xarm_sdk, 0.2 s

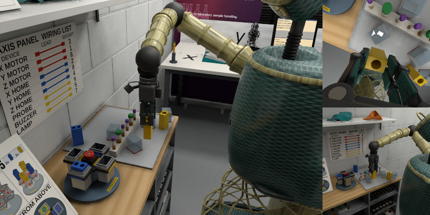R 511 113 160, 0 0 -100, 13 -99 0, 40. Camera 276 907 653, 20 -86 -48, -97 -24 3
arm.set_servo_cartesian([510.7, 112.7, 159.9, 179.9, 0.2, 7.7])
arm.set_gripper_position(306)

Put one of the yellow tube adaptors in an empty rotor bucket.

arm.set_servo_cartesian([539.4, 146.8, 180.8, 179.9, 0.1, 6.0])
arm.set_gripper_position(247)
